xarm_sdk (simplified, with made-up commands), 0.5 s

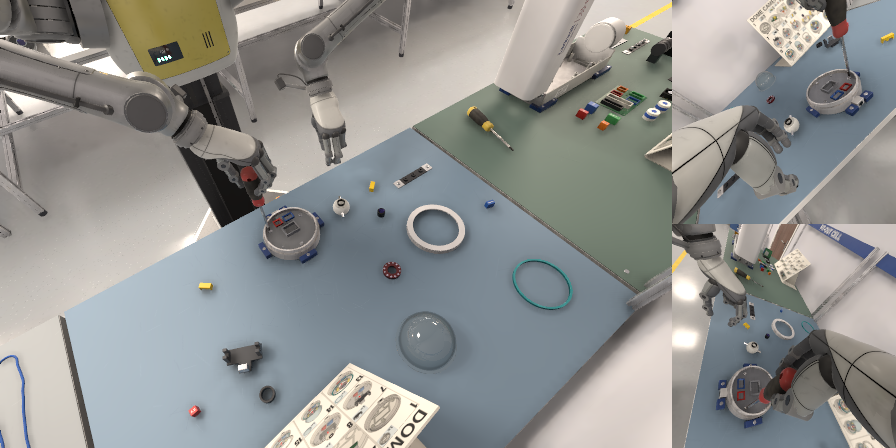R 515 -40 207, 1 1 -100, 57 82 2, 26, tips 15 28 134, 25 70 135, 7 71 135, -11 65 132. L 432 192 94, 0 0 -100, -98 20 0, 42, tips 14 -22 134, 26 -80 135, 7 -80 135, -11 -44 71. Base. Camera 1014 -154 705, -50 31 -81, 57 82 -4
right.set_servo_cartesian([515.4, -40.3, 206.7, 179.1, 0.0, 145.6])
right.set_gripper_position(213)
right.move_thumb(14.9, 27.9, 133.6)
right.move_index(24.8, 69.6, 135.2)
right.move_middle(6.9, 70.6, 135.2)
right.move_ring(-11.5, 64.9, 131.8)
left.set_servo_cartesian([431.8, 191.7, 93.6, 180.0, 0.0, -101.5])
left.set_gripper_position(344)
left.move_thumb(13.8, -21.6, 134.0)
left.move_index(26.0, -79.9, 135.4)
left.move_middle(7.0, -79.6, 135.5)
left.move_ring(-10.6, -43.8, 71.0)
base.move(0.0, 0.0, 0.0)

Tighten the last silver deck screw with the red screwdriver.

right.set_servo_cartesian([515.5, -40.0, 202.7, 179.1, 0.0, 145.6])
right.set_gripper_position(90)
right.move_thumb(7.9, 46.0, 128.0)
right.move_index(23.7, 58.0, 132.0)
right.move_middle(7.4, 65.5, 133.8)
left.set_servo_cartesian([431.8, 191.8, 93.7, 180.0, 0.0, -101.5])
left.set_gripper_position(343)
left.move_thumb(14.0, -21.6, 134.1)
left.move_index(26.0, -79.4, 135.3)
left.move_middle(7.0, -79.1, 135.4)
left.move_ring(-10.7, -43.8, 71.1)
base.move(-0.1, 0.0, 0.0)
